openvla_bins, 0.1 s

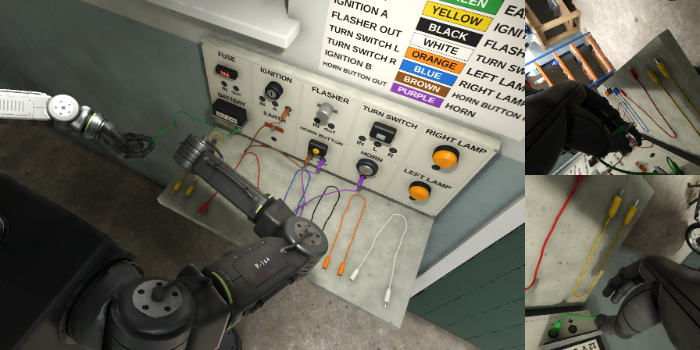R -145 -83 929, 38 -48 80, -74 37 57, 22, tips 13 22 104, 20 56 105, 5 57 105, -8 33 56, -18 32 50. L -298 -82 896, 82 -15 56, -33 -91 24, 7, tips 13 -28 105, 19 -47 105, 6 -48 106, -9 -36 47, -18 -35 43. Base. Camera 868, -1 -54 -84

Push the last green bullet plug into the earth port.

123 128 121 118 114 145 70 128 128 128 128 128 128 128 128 128 128 128 128 128 128 128 129 129 128 128 128 128 0 128 128 128 128 128 128 128 128 128 128 128 128 128 128 128 128 128 128
